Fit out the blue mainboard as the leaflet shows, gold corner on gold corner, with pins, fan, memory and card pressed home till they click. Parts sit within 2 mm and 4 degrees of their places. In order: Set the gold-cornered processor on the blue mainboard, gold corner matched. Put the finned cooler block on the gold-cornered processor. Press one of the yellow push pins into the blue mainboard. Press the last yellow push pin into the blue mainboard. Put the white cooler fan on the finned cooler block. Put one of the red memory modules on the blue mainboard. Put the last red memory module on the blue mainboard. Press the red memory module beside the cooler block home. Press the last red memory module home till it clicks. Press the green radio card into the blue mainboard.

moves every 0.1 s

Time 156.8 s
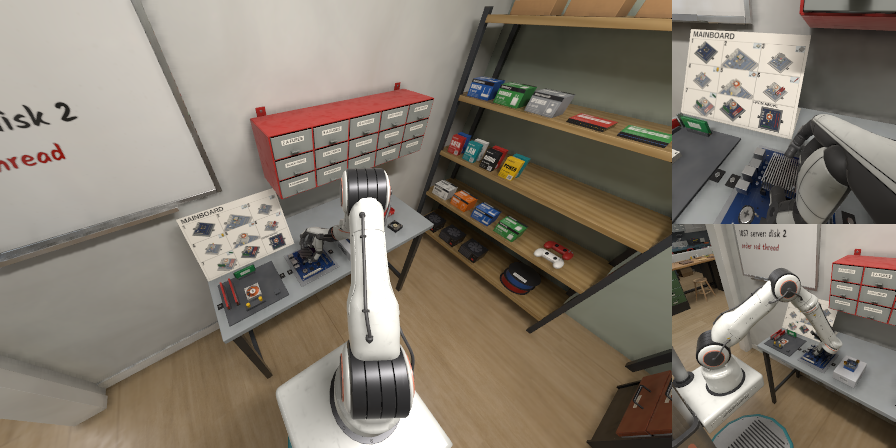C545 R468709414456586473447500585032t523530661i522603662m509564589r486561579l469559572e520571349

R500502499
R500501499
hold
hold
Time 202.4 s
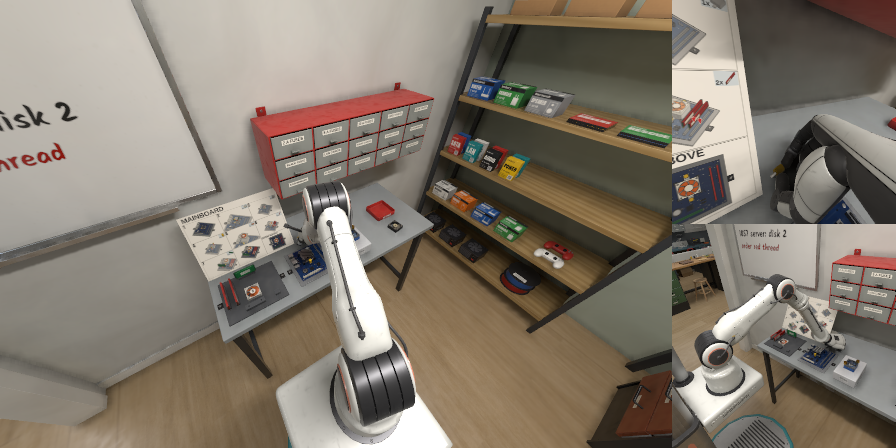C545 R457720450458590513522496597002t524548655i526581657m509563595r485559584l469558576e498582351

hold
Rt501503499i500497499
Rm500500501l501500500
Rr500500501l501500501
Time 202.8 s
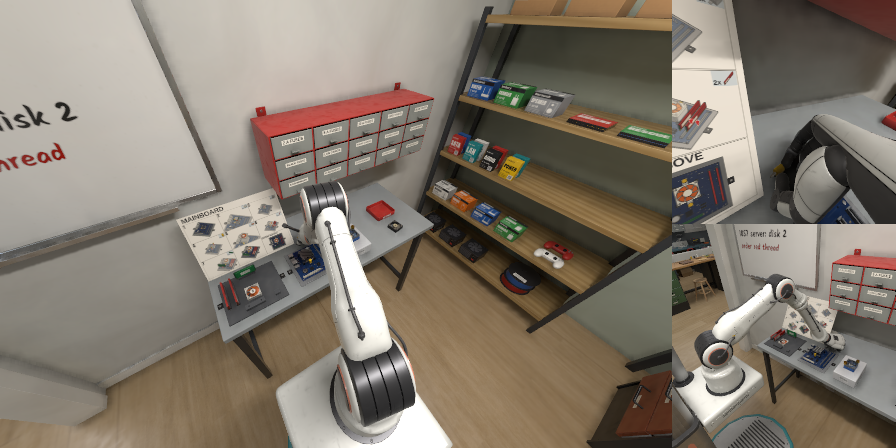C545 R457720450460590515526496596002t525548655i526581657m509563595r485559584l469558576e497581351

hold
Rm500500501
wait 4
Rt500502499i500498499
Rt500501500i500499500
Rt500499500i500501500
Rt500498500i500502500
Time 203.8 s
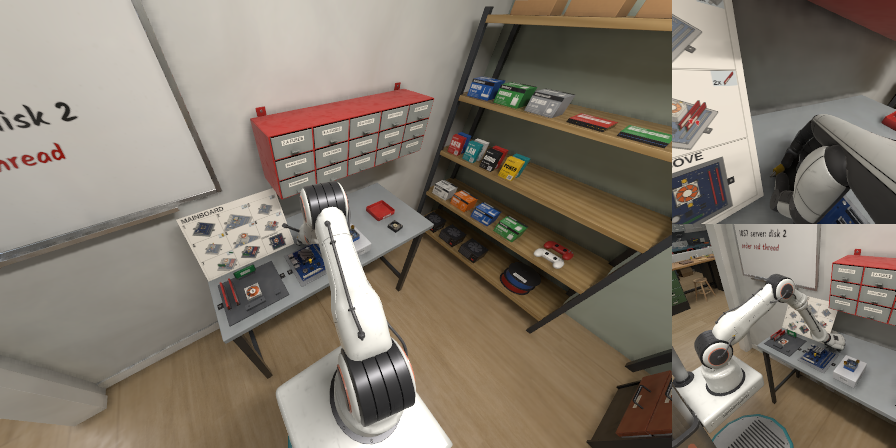C545 R457720450460590515526496596002t525548655i526581657m509562596r486559585l469558577e497582351

Rt500497500i500503500
Rt500494500i499507500m500500503r500499502l500499502
Ri499508500m500498505r500498504l501498504
Rt500497500m500498505r500499506l501498504
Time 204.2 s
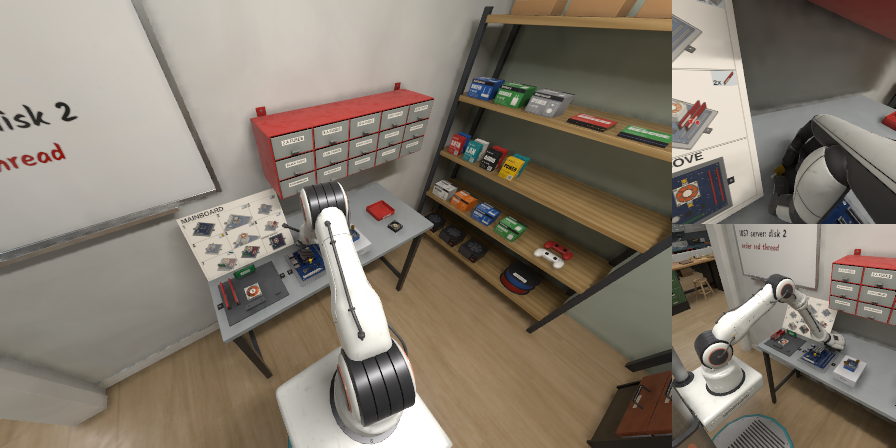C545 R457720450460590515526496596010t525543655i525588657m509562599r486558587l469556579e497582351

Rm500499505r500499506l501499504
Rr500500503
Rt500501500m500501503r500500503l500500502
Rm500501502l500500502
Rm500501502
hold
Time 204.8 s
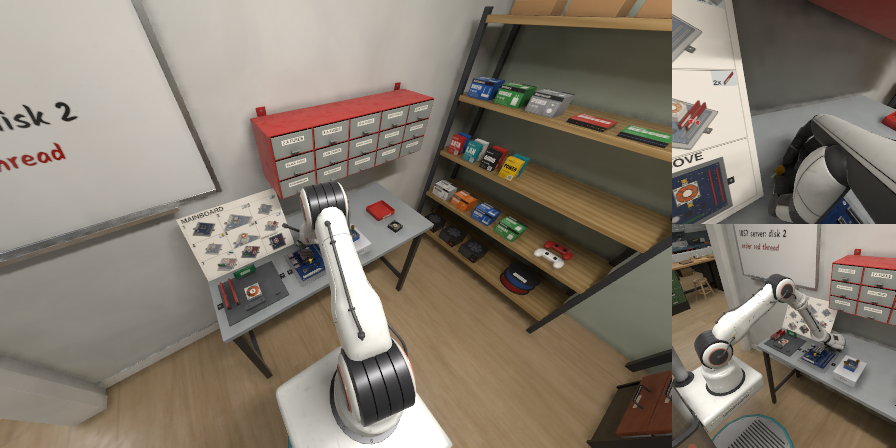C545 R457720450460590515526496596012t525543655i525591657m509561604r486557594l469555584e497582351

Ri500499499
R500495499i500498499
R500486499t500503499i500496499m500500498r500500498l501501498
R500482500500498501500t500500499i500499500m500500501r500499500l501500500
R501488500500494501500t500502499i500498499m500500499r500500498l501500499
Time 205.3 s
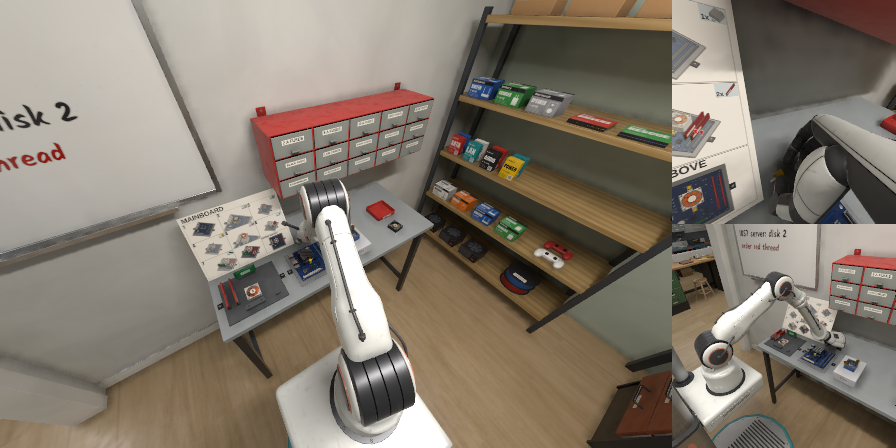C545 R457716451459590515526496597009t525544654i525589656m509561604r486557593l470556584e498578349

R502496501499491501500t500500501i500500501m500500501r500500501l500500501
R501498501499490502500t500501500i500498499r500501500
R501498500499490502500t500502499i500497499m500500497r500501497l500501497
R501498500500490502500t500501500i500499500m500501501r500500501l501500500
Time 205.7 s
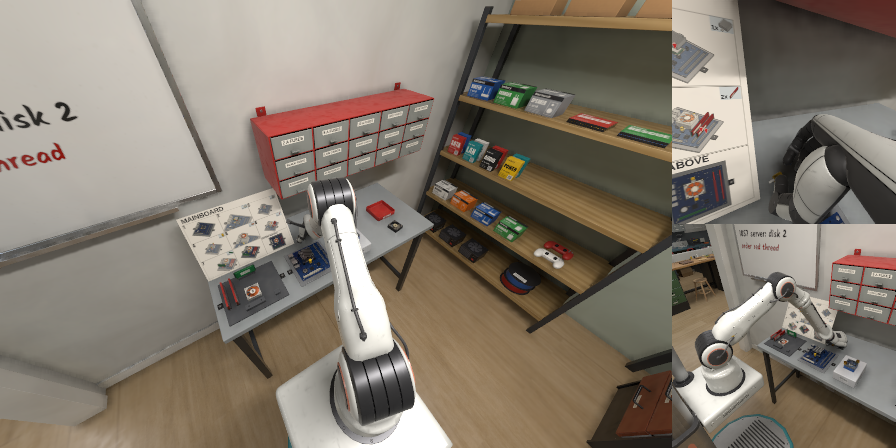C545 R457715451456590508512497599008t525545654i525588656m509561604r486558593l469556584e502579351

R501498501500490503500t500500501i500501501r500499501
R501499501499489503500l500500502
R501498501499487503500l500500501
R501498501499486503500
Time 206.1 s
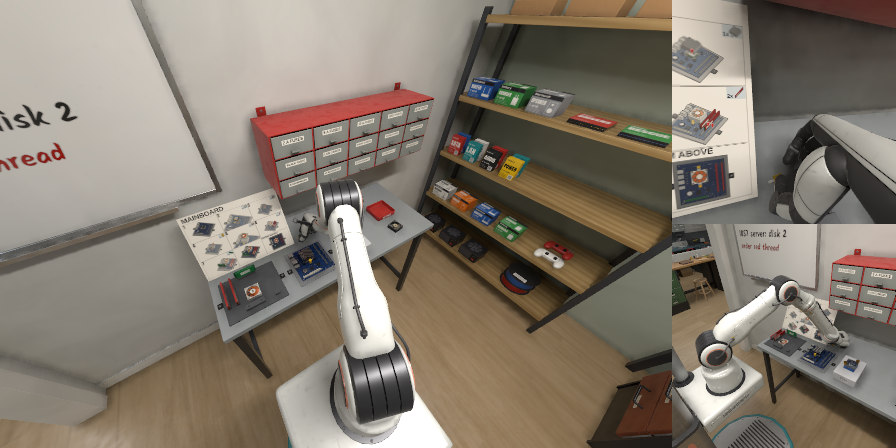C545 R457715451453588499495498600009t525545655i525589657m509562605r486557594l470556584e506582353

R500499501499485503500
R500499502499484503500
R500499501499484503500
R500499501499484504500
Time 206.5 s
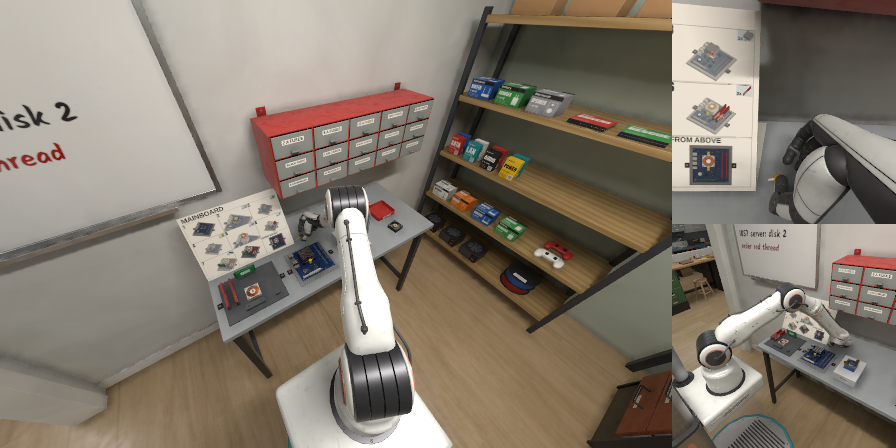C545 R457715451451586486472500596009t525545655i525589657m509562605r486557594l470556585e511588357

R499499501499484504500
R500499501499484503500
R499499502500484503500
R499500502500485504500
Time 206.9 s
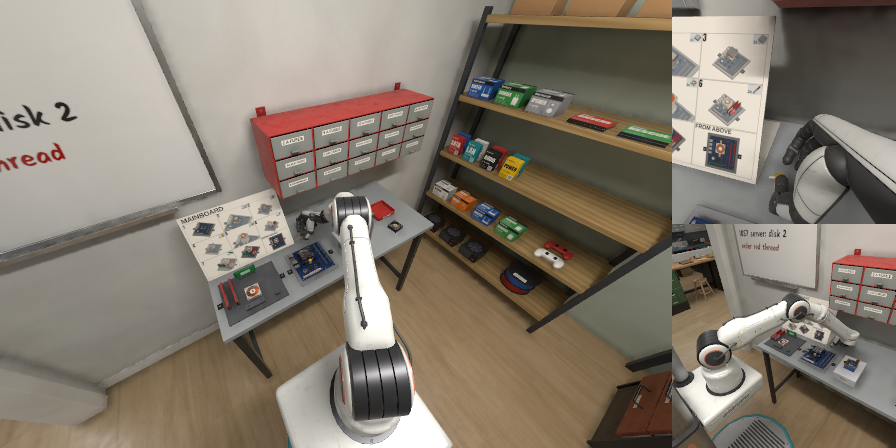C545 R456715451453584472449500586009t525545655i525589657m509562605r486557594l470556585e514600360

R499500501499485504500
R499500501499487503500
R499500500499490503500
R500500499500494502500
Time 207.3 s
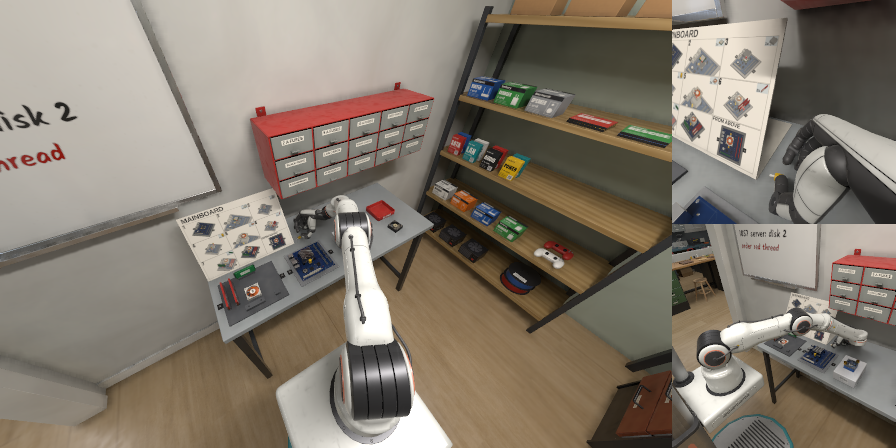C545 R456715451456582463435499576009t525545655i525589657m509562605r486557594l470556585e516616362

R500499499500498501500
hold
hold
hold
R500501499
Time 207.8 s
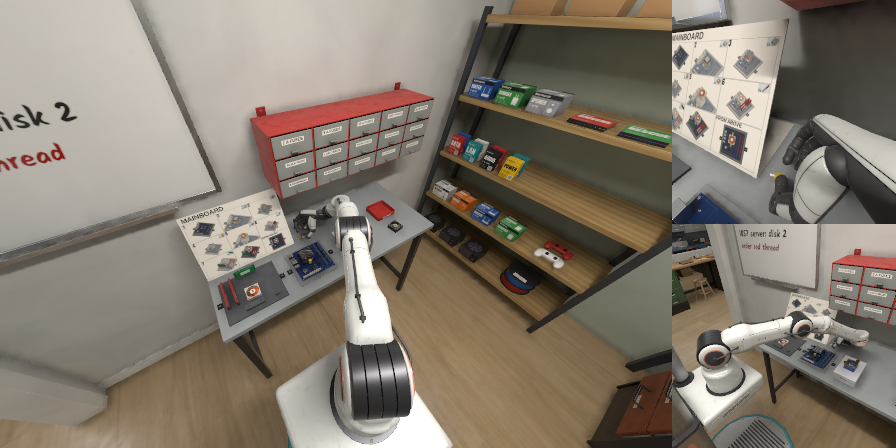C545 R456715451456581461432499573009t525545655i525589657m509562605r486557594l470556585e516618363

R501502498500501500500
R501503498500502500500
R500503498
R500504499501501500500
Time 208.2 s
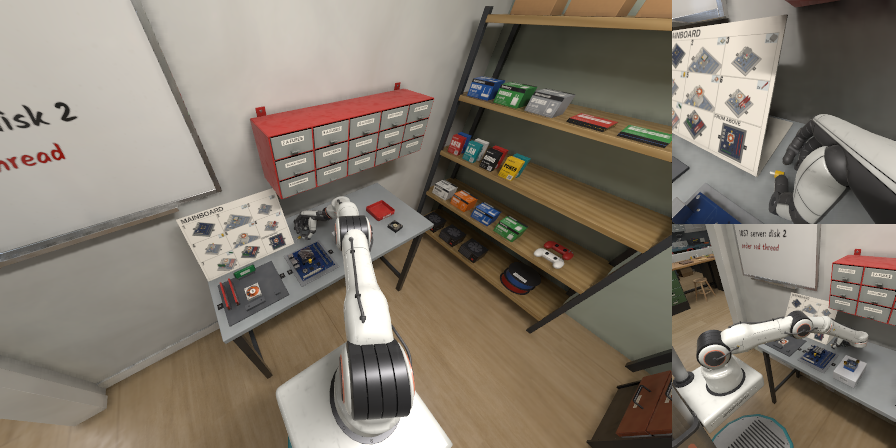C545 R456717450455581462433499575009t525545655i525589657m509562605r486557594l470556585e516618363

R500504499
R500504499
R500503499
R500504499
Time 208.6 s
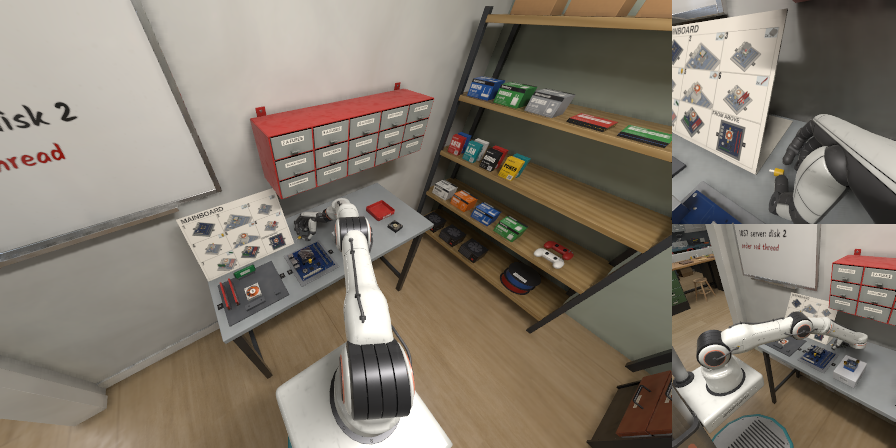C545 R456719450455581462434498575009t525545655i525589657m509562605r486557594l470556585e516619363

R500503499
R500502498
hold
hold
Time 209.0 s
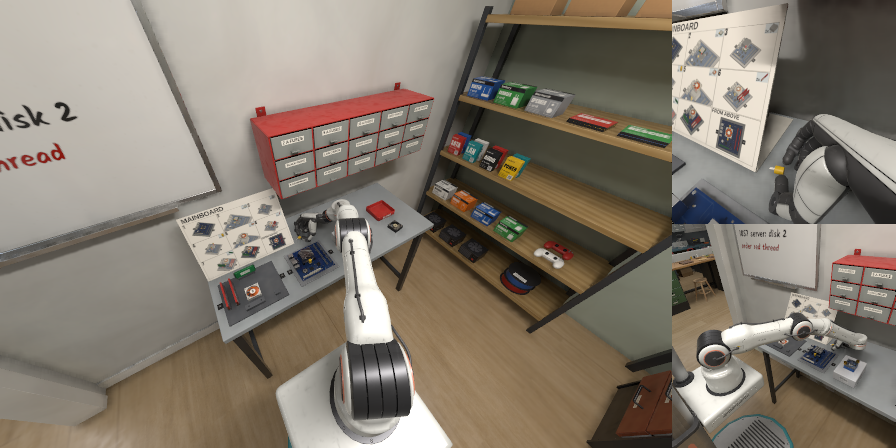C545 R456720450455581462434498575009t525545655i525589657m509562605r486557594l470556585e516620363

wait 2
Rt500505500i501495500
hold
Ri500495500
Rt500503500i500495500
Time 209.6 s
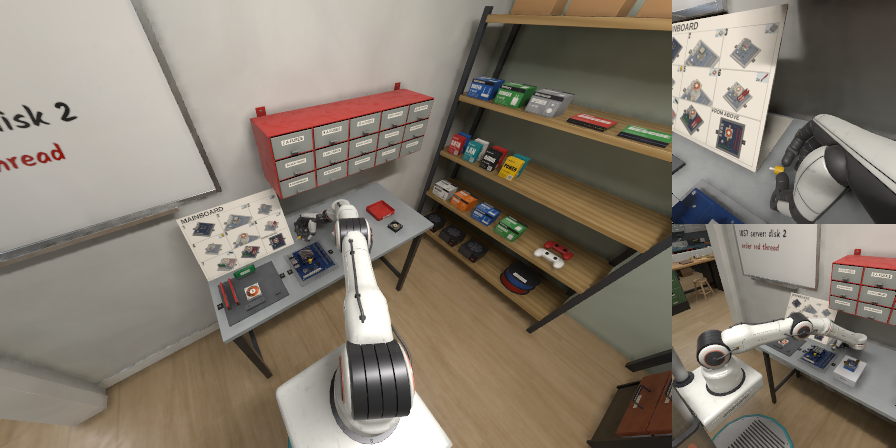C545 R456720450455581462434498575002t525550655i526584657m509562605r486557594l470556585e516620363

Ri500495500
Rt500503500i501494500
Rt500504500i501494500
Rt500501499i500498499
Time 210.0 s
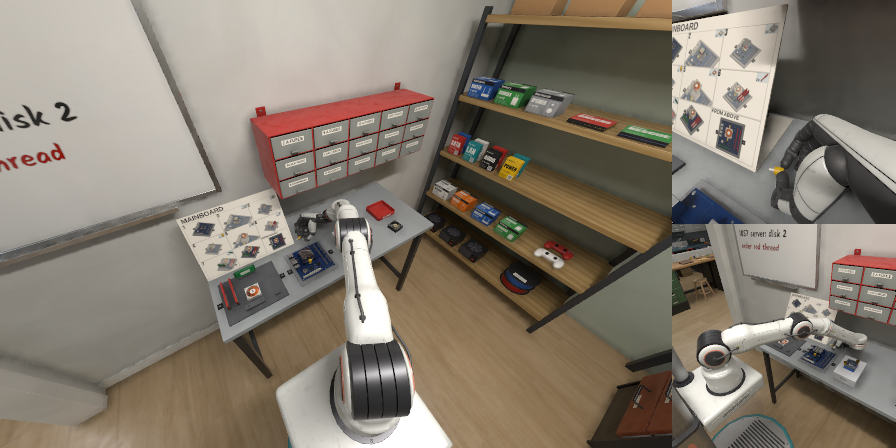C545 R456720450455581463434498575000t525551656i526579658m509562605r486557594l470556585e516620363

Rt500503497i500497497m500500497r500501497l500500497
Rm500499495r500500496l501500496
R500499499t501505498i501495498r500500496
Rt501506498m500500495r500500496l501501496
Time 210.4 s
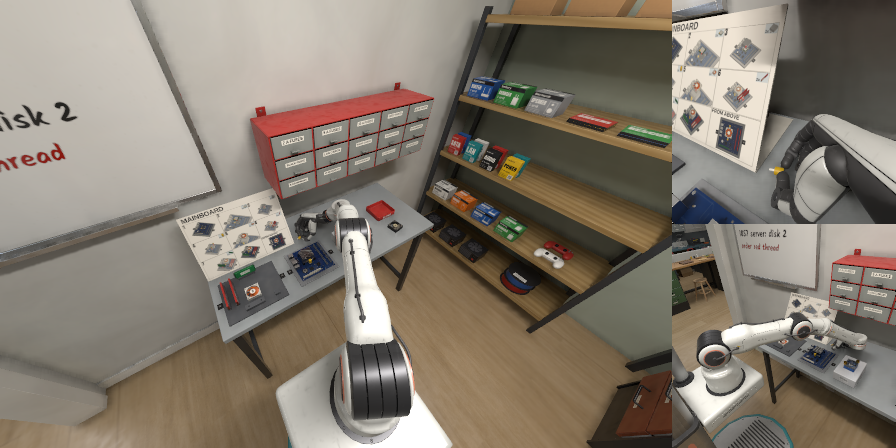C545 R456720450455581462434498575000t525551654i526579657m509562601r486557590l470556581e516620363

Ri501495498m500500495r500500496
Rr500500496l501501497
Rm500500496r500501496l500501497
R500497499m500500496r500501496l500501497
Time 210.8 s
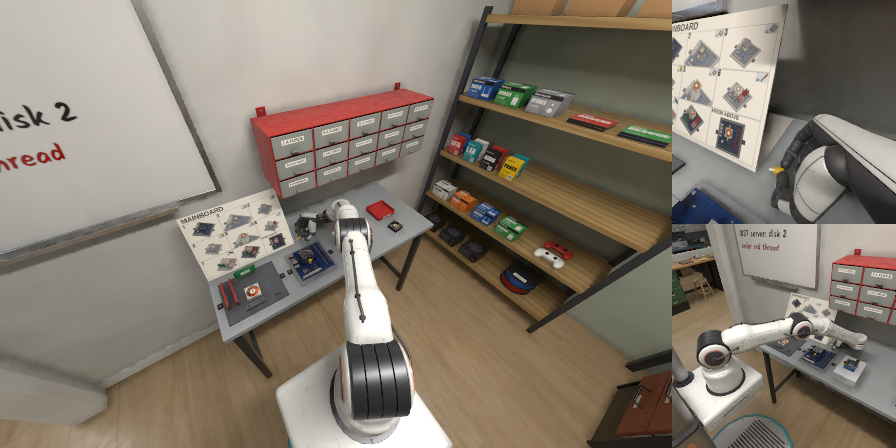C545 R456720450455581462434498575000t525551655i526579657m509562596r486557586l470557577e516620363

R500494499
R500492499m500500496r499501496l500501497
hold
Rm500501497r499502498l500501498
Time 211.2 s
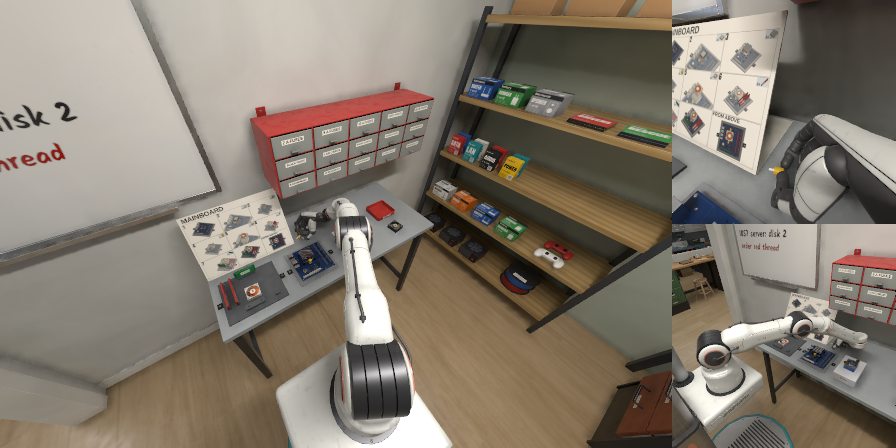C545 R456718450455581463434498575000t525551655i526579657m509562591r486558581l469558573e516618363

R500499499
Rm500502499r500502499l500501499
R501494498
R501482497
R502472495502499500500
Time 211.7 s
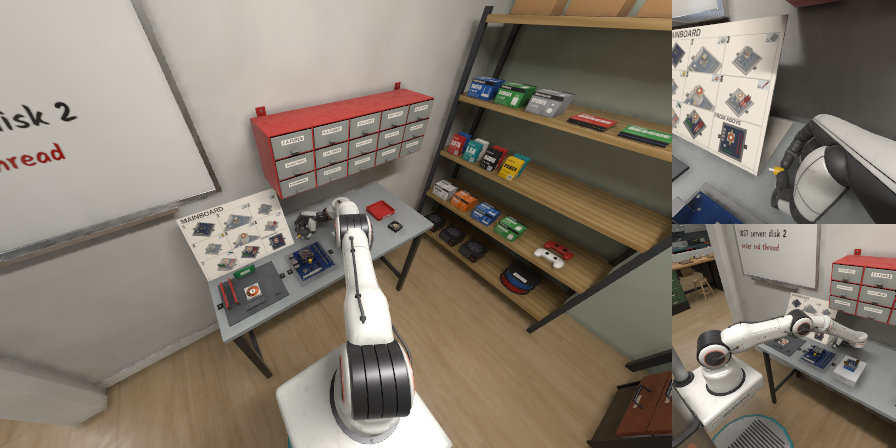C545 R457717450455581462434498575000t525551655i526579657m509564589r486560580l469560572e516614362

R505470488505497498500
R507472480509496496500
R507472474512494494500
R505475469512493493500
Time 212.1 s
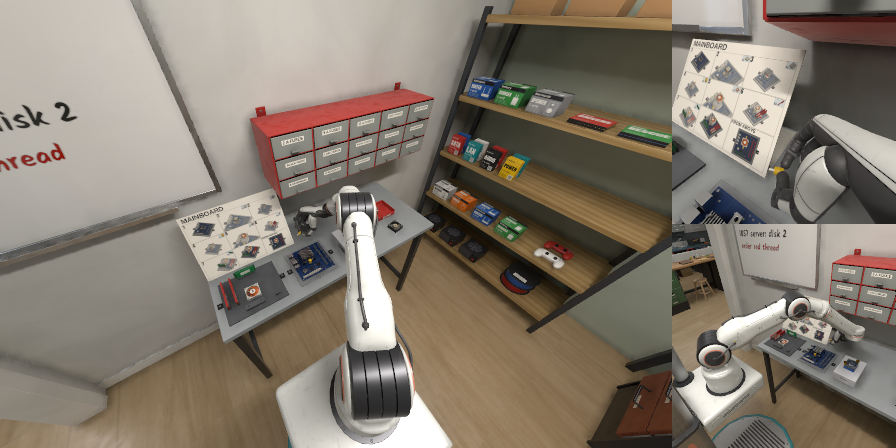C545 R460703443461588472430492571000t525551655i526579657m509564589r486560580l469560572e516591358

R500480467513492493500
R495485465513492493500
R490490464513492493500
R487493463513492493500
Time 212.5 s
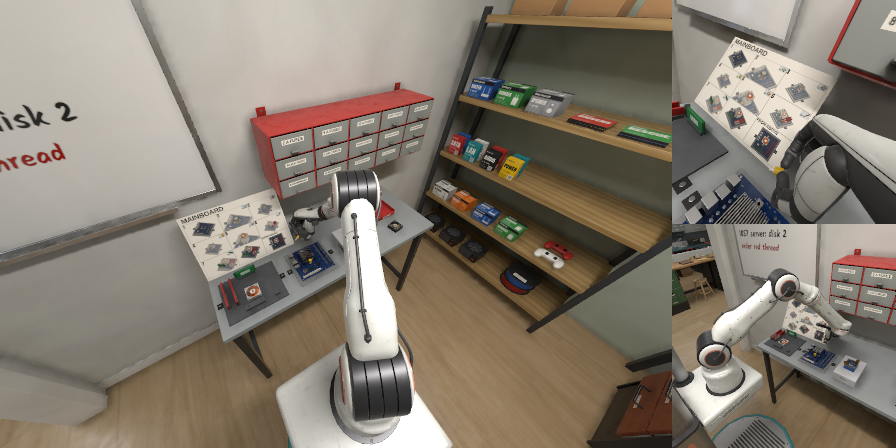C545 R459697430472595487422485561000t525551655i526579657m509564589r486560580l469560572e514570348

R486495463513492493500
R486495462514492493500
R486496462513492494500
R485497462513492494500
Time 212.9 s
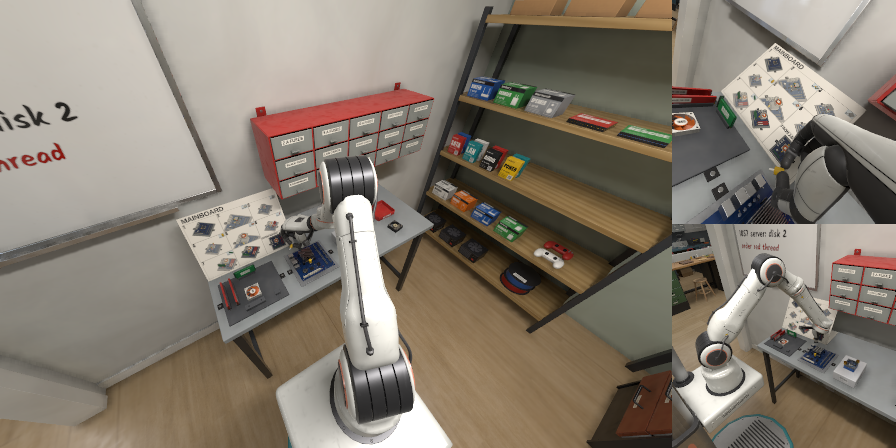C545 R454695417481598504415482550000t525551655i526579657m509564589r486560580l469560572e509557337

R486497463513493493500
R486497462514492493500
R486497462514492493500
R486498463513493494500
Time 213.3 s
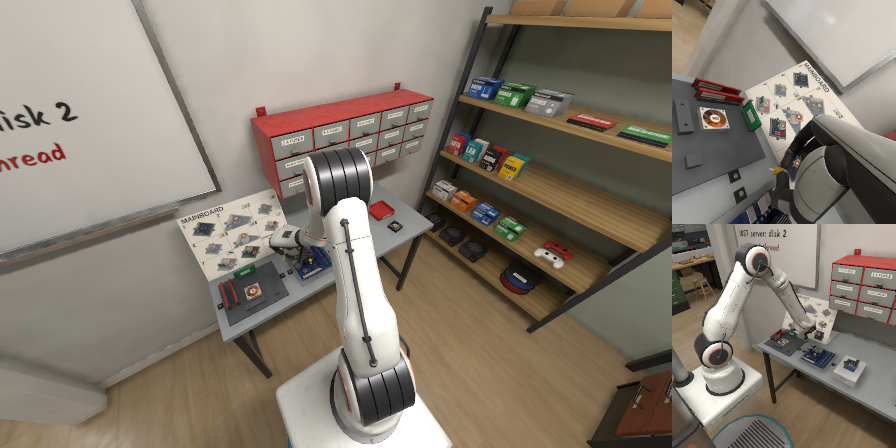C544 R447694400490596525408481534000t525551655i526579657m509564589r486560580l469560572e504549326

R486498462513493494500
R487498463514492494500
R487498463514492493500
R487500465513493493500
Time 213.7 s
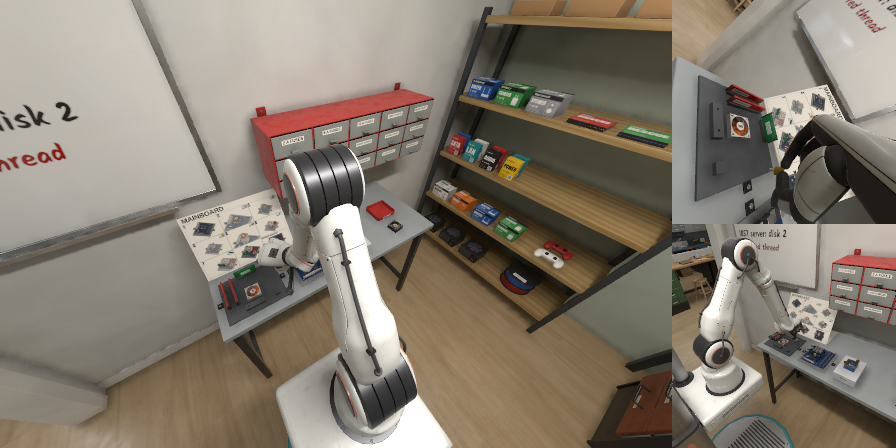C544 R442693385495590544403485521000t525551655i526579657m509564589r486560580l469560572e499544317

R486503468513493494500
R487506472513493495500
R488509475511494495500
R489511478510495495500
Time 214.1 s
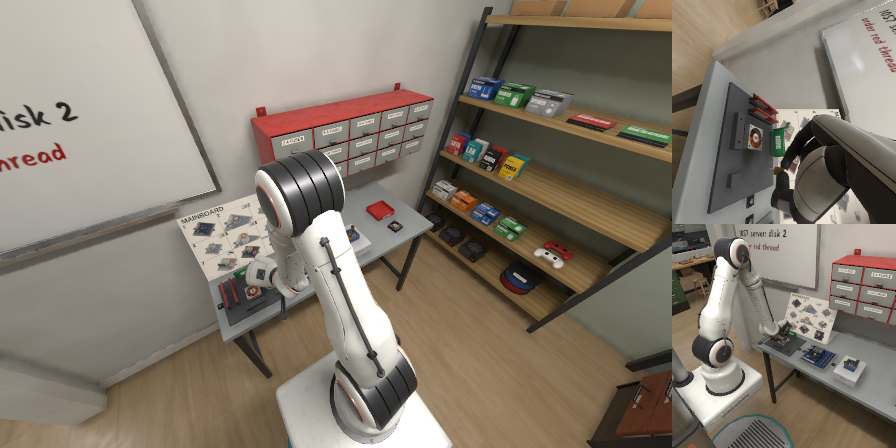C544 R436694375497581559401489510000t525551655i526579657m509564589r486560580l469560572e491545312

R489513481509495496500
R489515482509495496500
R488516483509495496500
R488516483510495496500
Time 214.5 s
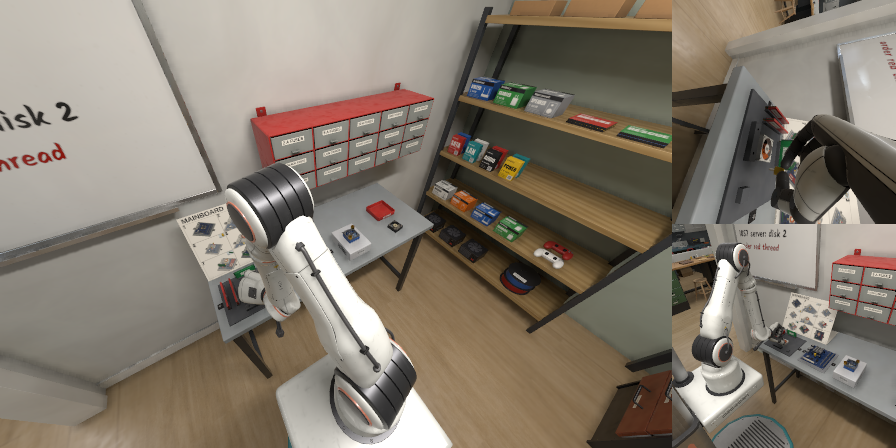C544 R430701366498571571400496501000t525551655i526579657m509564589r486560580l469560572e479551312

R489515485509496497500
R492512488507496497500
R497506493
hold
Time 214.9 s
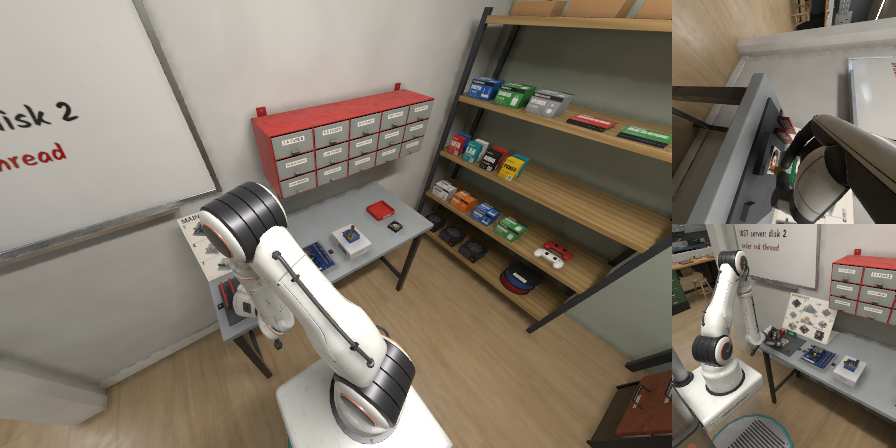C544 R427706362497563577400501496000t525551655i526579657m509564589r486560580l469560572e470558311

hold
hold
hold
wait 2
R501499501
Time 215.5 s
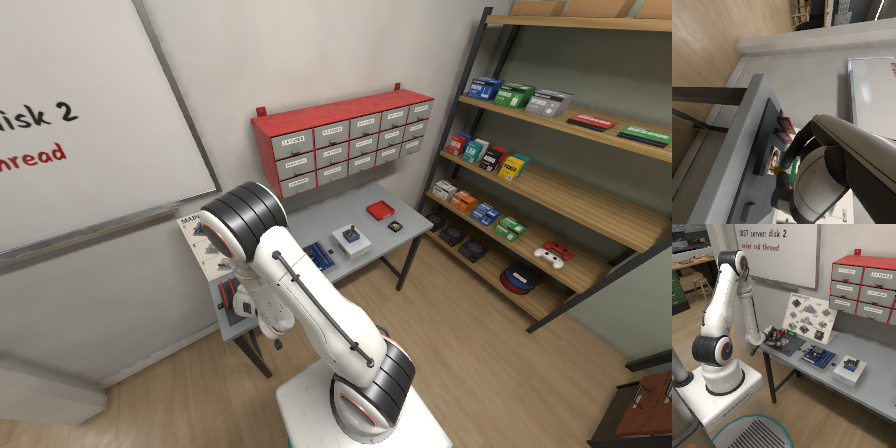C544 R427705362497564577400501495000t525551655i526579657m509564589r486560580l469560572e470557311

hold
hold
R501502499
R501505499
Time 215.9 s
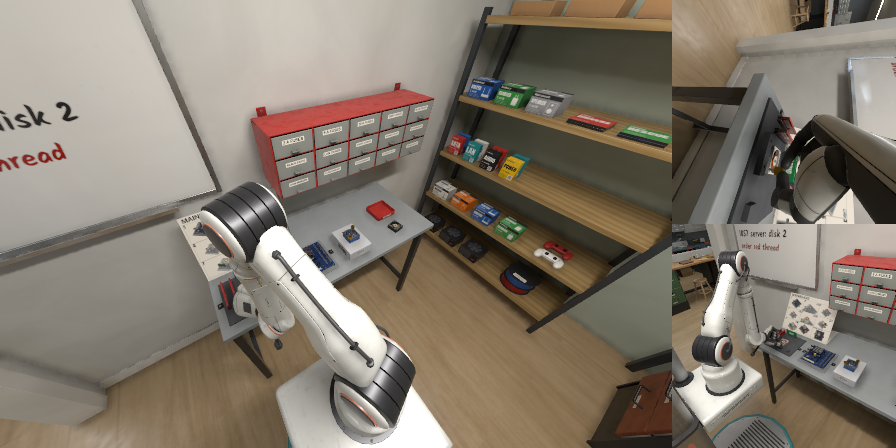C544 R427706362497564577400501496000t525551655i526579657m509564589r486560580l469560572e470558312

R501505499
R501504499
hold
R500501500
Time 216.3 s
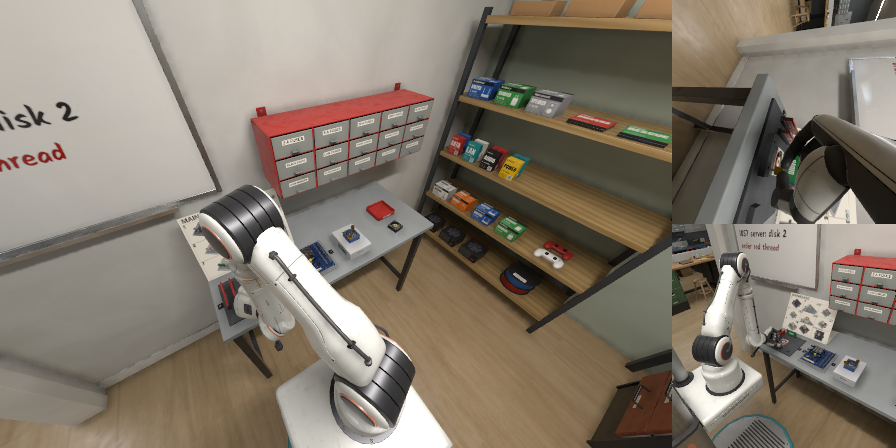C544 R427708362497564577400501496000t525551655i526579657m509564589r486560580l469560572e468560313

hold
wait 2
R502500499
R502501500
R501502500
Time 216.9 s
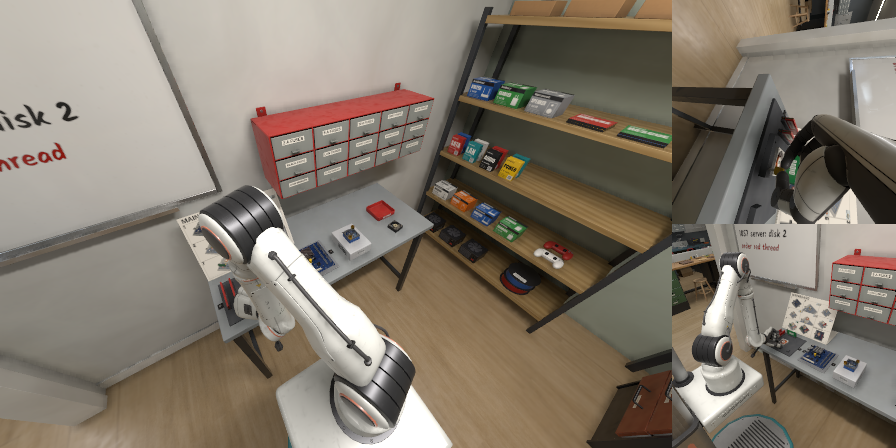C544 R427709362497564577400501496000t525551655i526579657m509564589r486560580l469560572e468560313

hold
R501501499
R502502499
hold
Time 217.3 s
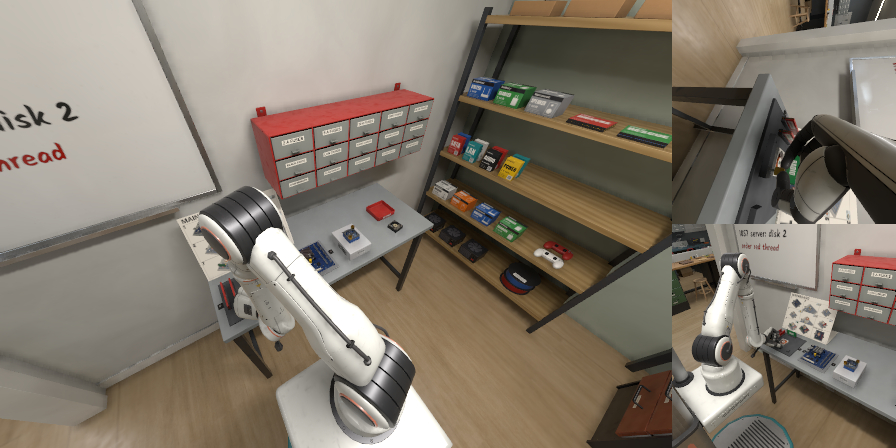C544 R426709362497563577400500495000t524551655i526579657m509564589r486560580l469560572e467561313

hold
R502500500
R501498500
R500498501
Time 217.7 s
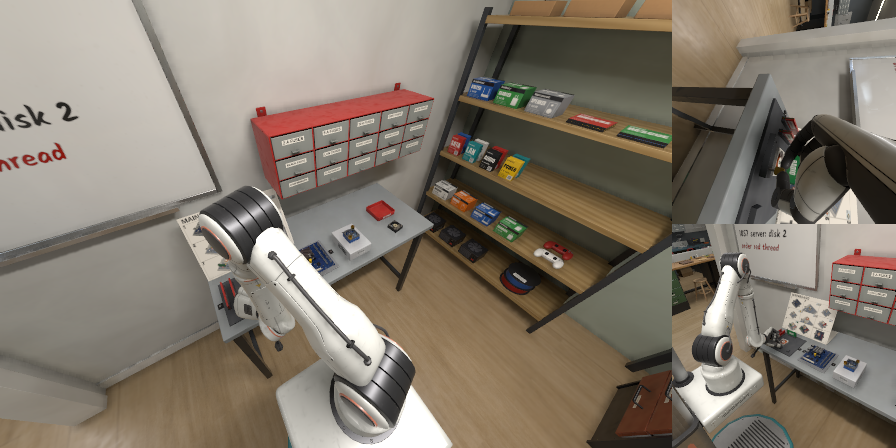C544 R427709362497564577400501495000t524551655i526579657m509564589r486560580l469560572e468560313

hold
R500500501
R501501500
R501502500
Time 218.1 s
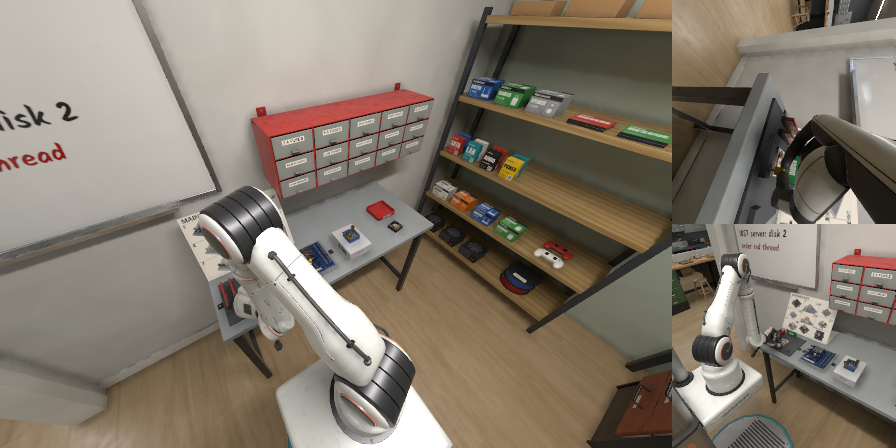C544 R426709362497564577400501496000t525551655i526579657m509564589r486560580l469560572e468561313

R501502500
hold
hold
hold
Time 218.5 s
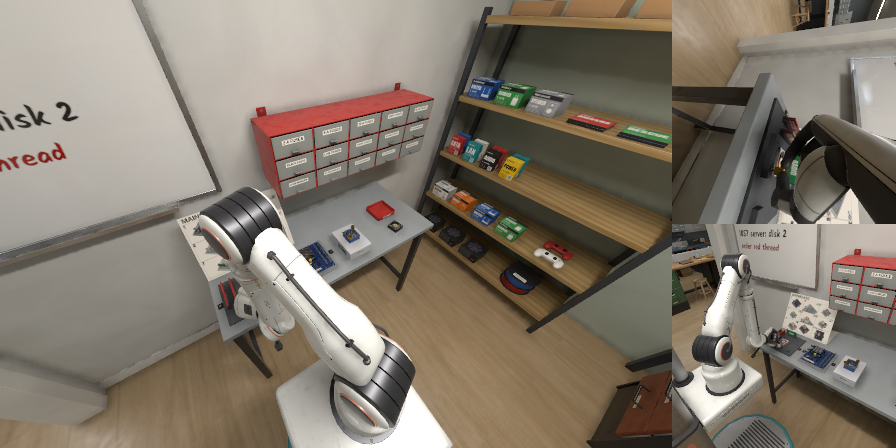C544 R426710362497564577400501496000t525551655i526579657m509564589r486560580l469560572e467561313

R501501500
R501503500
R501503500
R501503500
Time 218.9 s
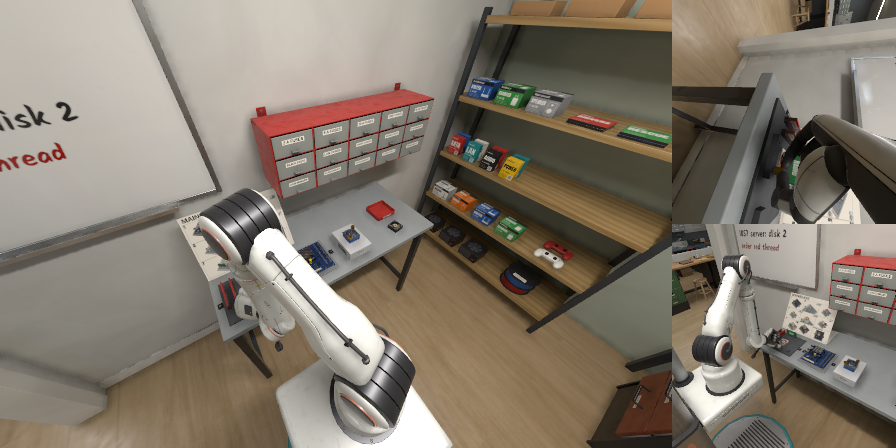C544 R426711362497564577400501495000t525551655i526579657m509564589r486560580l469560572e466562314

hold
hold
Rt501504498i500496498r500501499
Rt500501499i500499499r500501500
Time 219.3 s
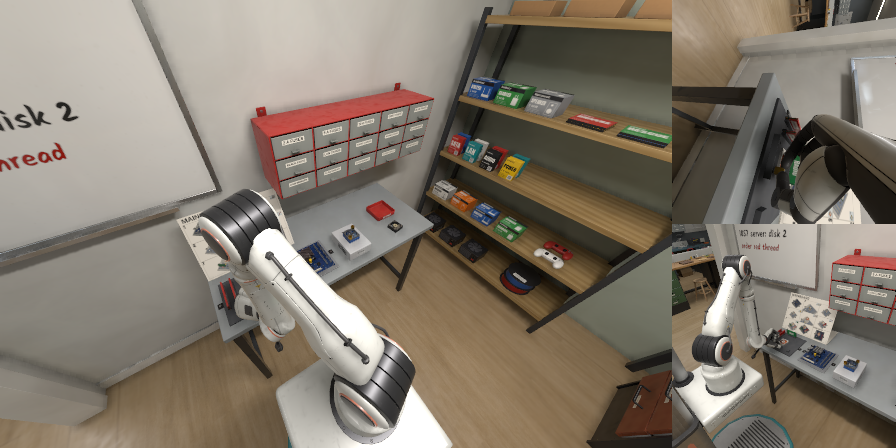C544 R426711362497564577400501495000t524551655i526579657m509564589r486561580l469560572e466563314

Rt500499500i500501500r500499500
Rt500499500i500502500r500499500
Rt500498500i500502500
R501499500t500497500i500503500
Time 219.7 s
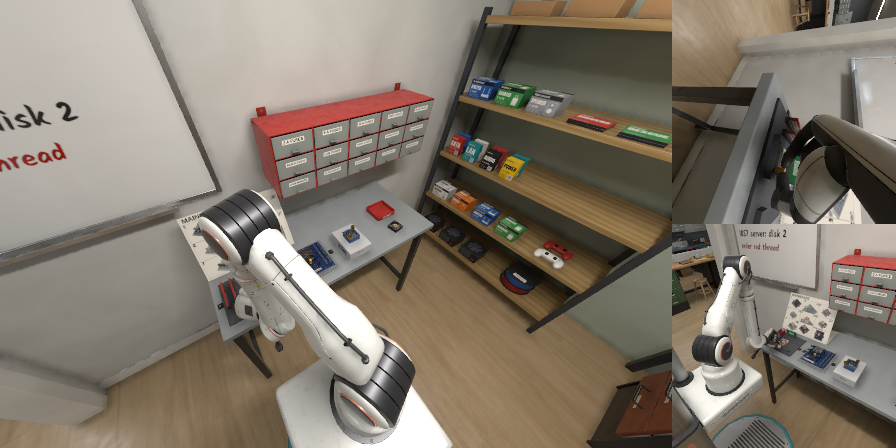C544 R426711362497564577400501495001t524550655i526581657m509564589r486560580l469560572e466563314

Rt500495500i499504500
Rt500497500i499505500m500499505r500499502l501498503
Rt500499500m500499508r500499505l500498505
Rt500501500i500501500m499499508r500498510l501497508
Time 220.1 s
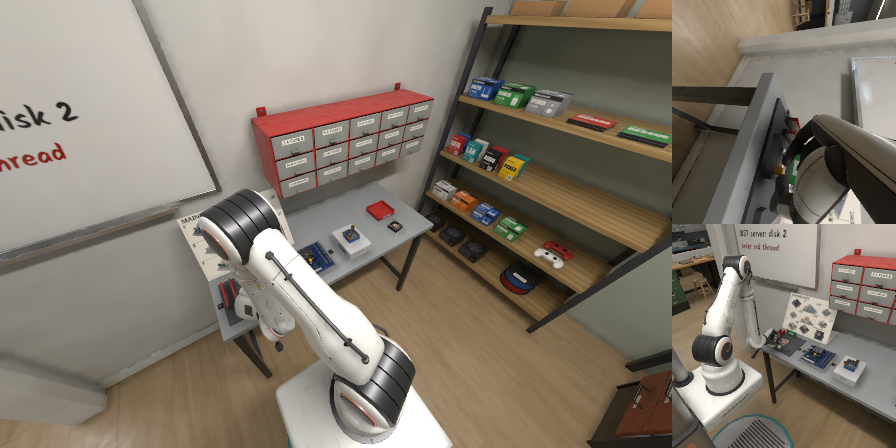C544 R426711362497564577400501495007t524546655i525586657m509563595r486559583l469558576e466563314

Rm499500509l501498507
Rm500499507r500499506l500500504
Rm500498505r500500503l500500502
Rm500500503r500500503l501500502
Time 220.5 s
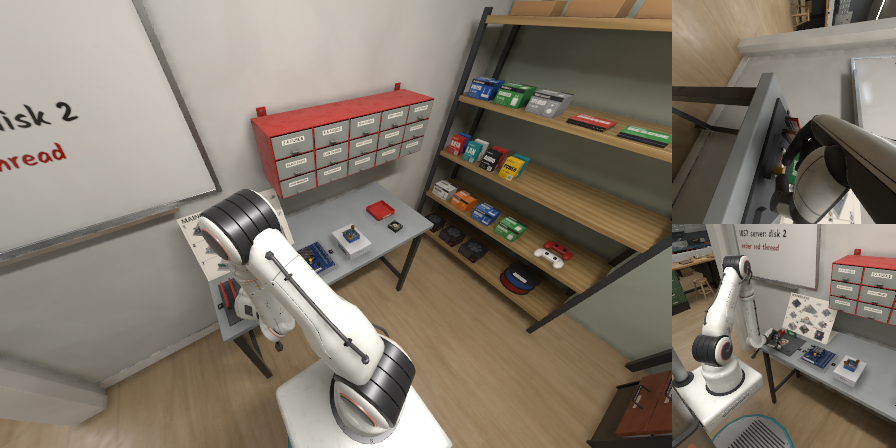C544 R426711362497564577400501495005t524547655i525586657m509561603r486557591l469557581e466563314

R501498500m500500502r500500503l501500502
R501496500m500501502l501500502
R501494499l500499502
R501489499497498499500
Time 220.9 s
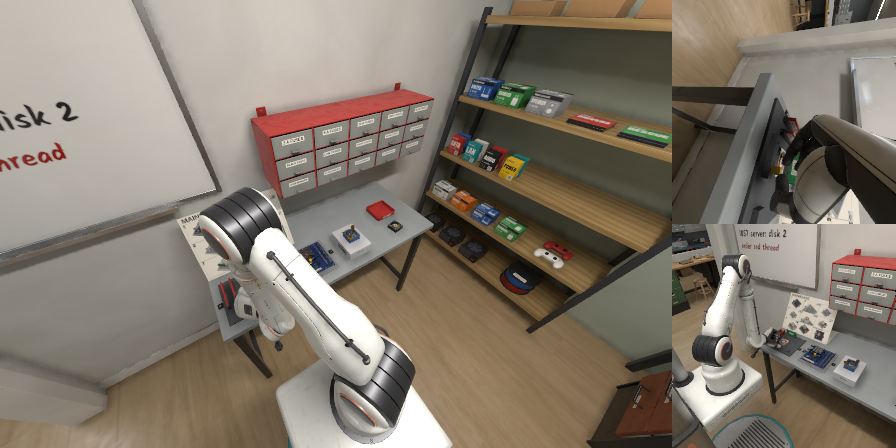C544 R426710362497564577400501495005t524547655i525586657m509562605r486557594l470556584e467562314

R501485500493495498500
R502487501489493498500
R502493501486492497500
R502495502486491497500
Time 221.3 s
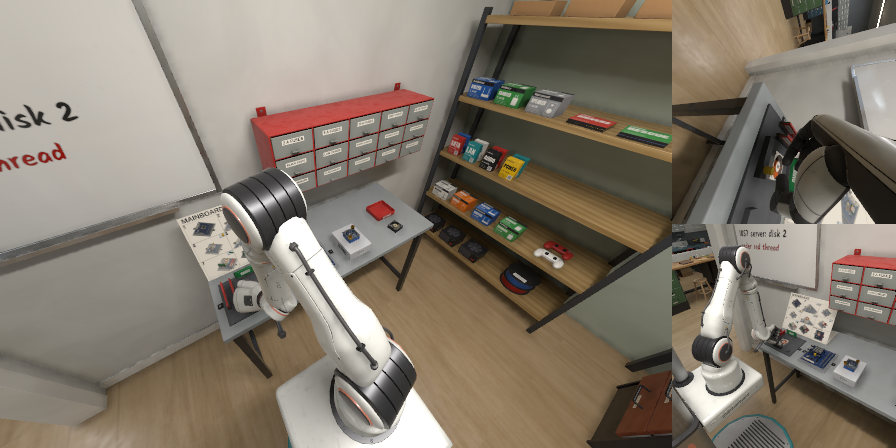C544 R426706362492576565401504484005t524547655i525586657m509562605r486557594l469555585e478553314

R502496503486491497500
R502497503487492497500
R502497503487492497500
R501497503488492497500
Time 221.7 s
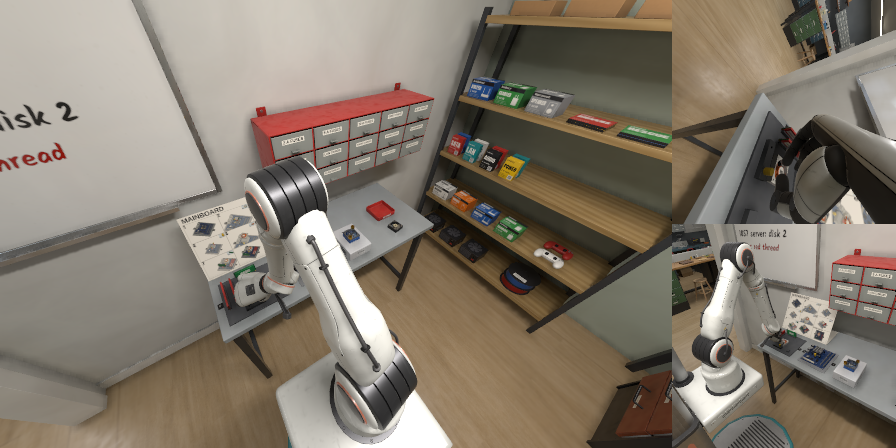C544 R426706362489587549405504471005t524547655i525586657m509562605r486557594l469555585e486549316

R501497503488493497500
R501498502488494497500
R501498502488493497500
R500498503488492497500
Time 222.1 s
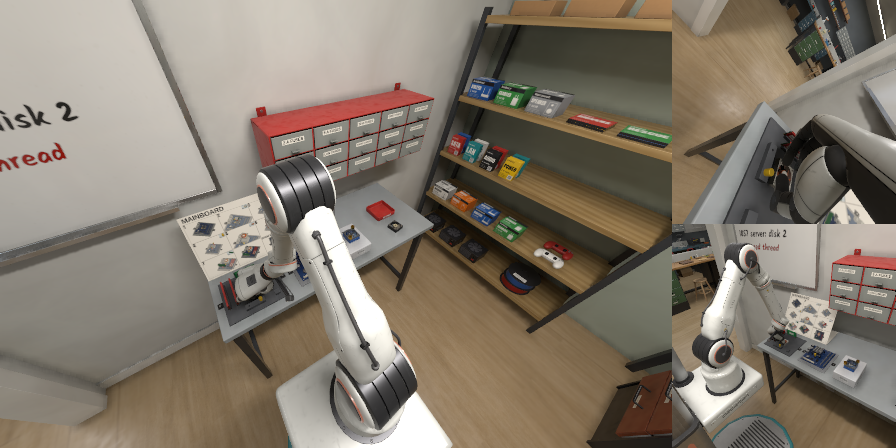C544 R426705361489594532409503460005t524547655i525586657m509562605r486557594l469555585e489550319

R500498503487492497500
R500499502486492497500
R501499502487492497500
R501499501489493497500
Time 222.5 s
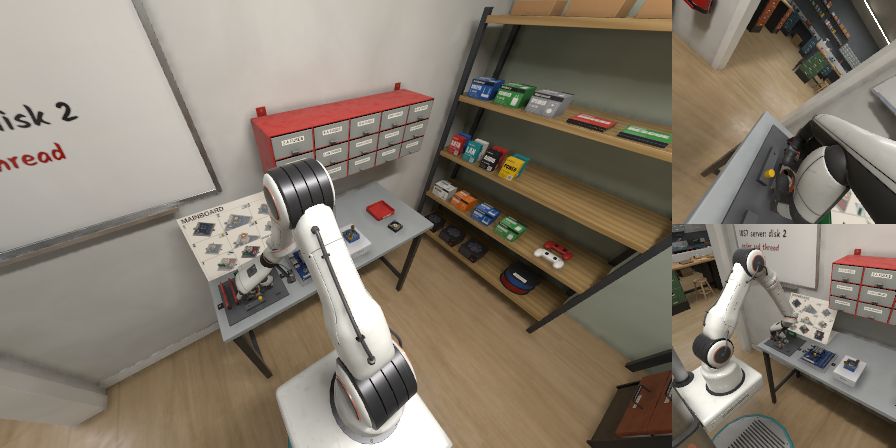C544 R426705362491598515414500450005t524547655i525586657m509562605r486557594l469555585e489555326

R501499500492495498500
hold
hold
hold
R501506499500500499500
